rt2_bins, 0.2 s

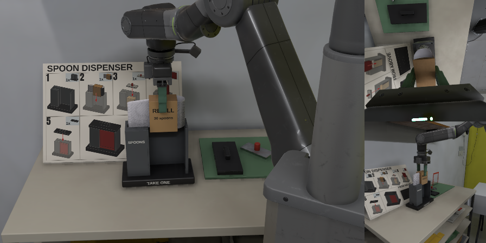R 370 542 225, 0 1 -100, -83 -56 0, 45. Base. Camera -593 -61 715, 79 44 -43, 49 -87 0

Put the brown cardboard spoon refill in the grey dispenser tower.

0 130 130 117 128 128 128 175 128 128 128
